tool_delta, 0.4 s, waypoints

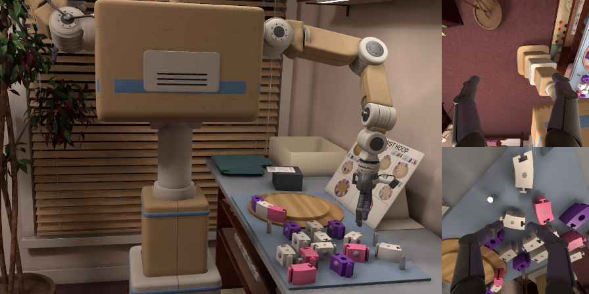R 437 522 1323, -1 100 0, -50 -1 -86, 41, tips 0 -29 146, 0 29 146. L -455 101 1562, 0 100 0, 98 0 21, 126, tips 0 75 146, 0 -74 147. Base. Camera 1390, 1 23 97, 100 -4 0

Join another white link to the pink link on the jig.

R571515518501500496499t500500500i500499500 L500500500500500500500 B500500500
